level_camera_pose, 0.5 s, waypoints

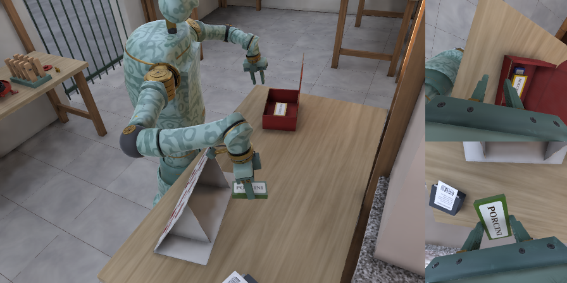R 37 706 622, 16 99 -4, 6 3 100, 55. L 148 836 1434, 16 99 -3, 93 -16 -32, 34. Base. Camera 978, -7 64 76, 99 10 0
R509676405516599496506503600055 L537709608516599497593484468034 B500500500

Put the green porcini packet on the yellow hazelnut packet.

R525678450512599505463500593053
